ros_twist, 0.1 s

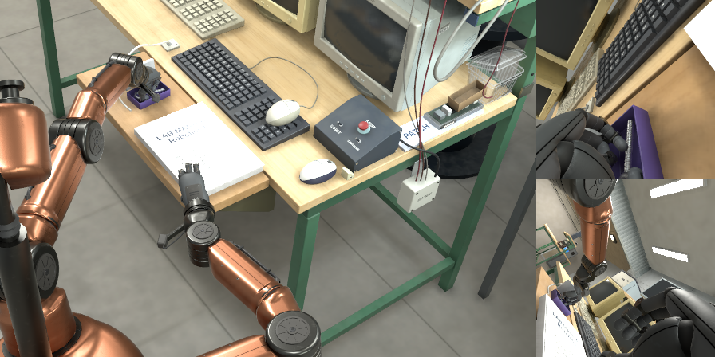R 438 234 128, 41 63 -66, 18 65 74, 24, tips 12 21 105, 18 58 105, 3 58 105, -10 58 102. L 589 663 9, 2 17 -99, -87 -48 -10, 12, tips 14 -22 90, 14 -57 93, 5 -37 62, -8 -34 55. Camera -230 -808 1399, 46 54 -71, 80 -59 8

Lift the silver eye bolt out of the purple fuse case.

right_twist: {linear: {x: 0.000, y: 0.000, z: 0.000}, angular: {x: 0.00, y: 0.00, z: 0.00}}
right_gripper: {position: 0.024}
right_thumb: {thumb_x: 0.000, thumb_y: 0.000, thumb_z: 0.000}
right_index: {index_x: 0.000, index_y: 0.000, index_z: 0.000}
right_middle: {middle_x: 0.000, middle_y: 0.000, middle_z: 0.000}
right_ring: {ring_x: 0.000, ring_y: 0.000, ring_z: 0.000}
left_twist: {linear: {x: 0.027, y: 0.019, z: -0.001}, angular: {x: 0.26, y: 0.03, z: 0.01}}
left_gripper: {position: 0.019}
left_thumb: {thumb_x: 0.000, thumb_y: 0.000, thumb_z: 0.000}
left_index: {index_x: 0.000, index_y: 0.000, index_z: 0.000}
left_middle: {middle_x: 0.000, middle_y: 0.000, middle_z: 0.000}
left_ring: {ring_x: 0.000, ring_y: 0.000, ring_z: 0.000}
